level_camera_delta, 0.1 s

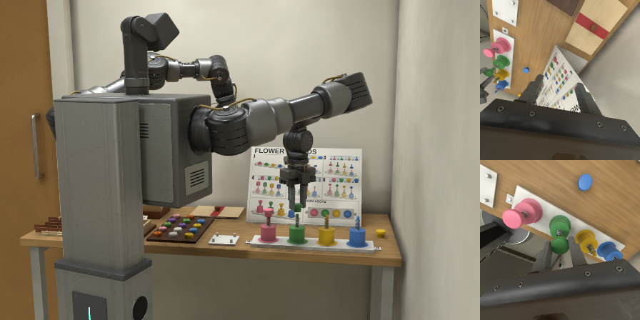R 181 438 1684, 0 100 0, 86 0 51, 32. L -13 272 1974, 25 97 1, -5 0 100, 63. Base. Camera 574, 0 17 99, 100 1 0

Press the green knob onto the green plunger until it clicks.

R500511500500500500488 L500500500 B500500500
